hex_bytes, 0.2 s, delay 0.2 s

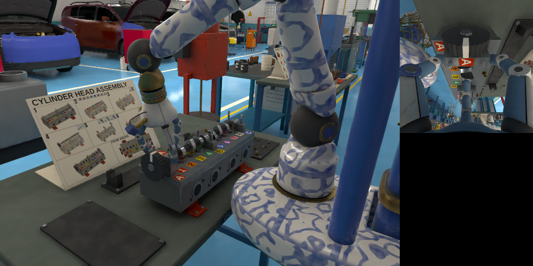R -79 322 707, 15 96 22, -43 -14 89, 74, tips 0 -52 146, 45 26 147, -27 15 144. Base. Camera 507, 1 37 93, 100 -2 0

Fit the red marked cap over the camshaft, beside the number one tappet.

8008008008008008007428007D37FF81B8118007E680A805800800800
